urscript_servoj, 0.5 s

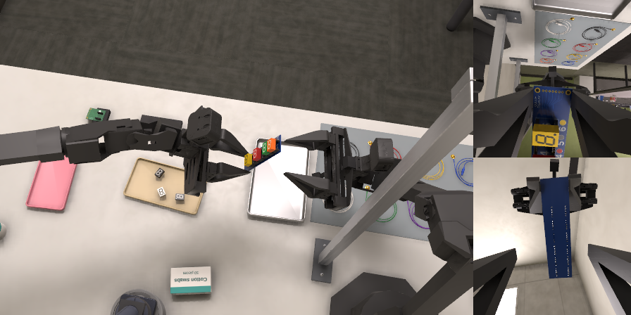R joints 10 12 141 105 110 -151, 293 -240 226, -10 90 42, -99 -11 0, 60. L joints 67 29 72 39 23 -45, 278 -159 205, 11 -87 -48, 99 12 0, 29. Camera -27 -196 938, 39 7 -92, 17 -99 0
servoj([0.1819, 0.2068, 2.4567, 1.8378, 1.9205, -2.6311]) # right
rq_move(23) # right
servoj([1.1618, 0.5073, 1.2567, 0.6824, 0.4057, -0.7865]) # left
rq_move(143) # left

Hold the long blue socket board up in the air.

servoj([0.1903, 0.2190, 2.4859, 1.8871, 1.9790, -2.7191]) # right
servoj([1.1727, 0.5733, 1.1982, 0.7596, 0.3641, -0.8437]) # left
rq_move(182) # left
